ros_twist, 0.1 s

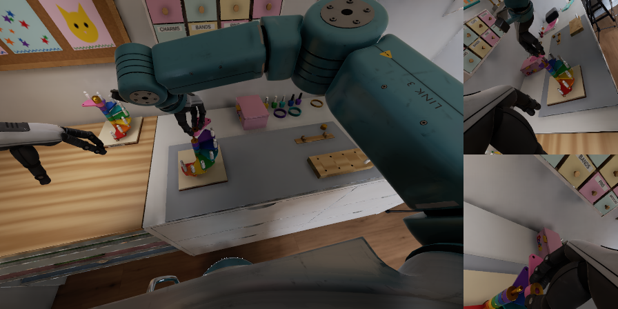R 492 20 222, -1 0 -100, 81 -58 -1, 16, tips 15 29 124, 24 58 125, 6 61 125. L 416 304 231, 0 0 -100, -58 82 0, 96, tips 15 12 123, 21 -106 124, 4 -106 125. Base. Head -12 52. Camera 131 -16 536, 60 -13 -79, -21 -98 0

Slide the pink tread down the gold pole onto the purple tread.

right_twist: {linear: {x: 0.000, y: 0.000, z: 0.000}, angular: {x: 0.00, y: 0.00, z: 0.00}}
right_gripper: {position: 0.000}
right_thumb: {thumb_x: 0.000, thumb_y: 0.000, thumb_z: 0.000}
right_index: {index_x: 0.000, index_y: 0.000, index_z: 0.000}
right_middle: {middle_x: 0.000, middle_y: 0.000, middle_z: 0.000}
left_twist: {linear: {x: 0.000, y: 0.000, z: 0.000}, angular: {x: 0.00, y: 0.00, z: 0.00}}
left_gripper: {position: 0.096}
left_thumb: {thumb_x: 0.000, thumb_y: 0.000, thumb_z: 0.000}
left_index: {index_x: 0.000, index_y: 0.000, index_z: 0.000}
left_middle: {middle_x: 0.000, middle_y: 0.000, middle_z: 0.000}
cmd_vel: {linear: {x: 0.000, y: 0.000}, angular: {z: 0.00}}
head: {pan: 0.00, tilt: 0.00}
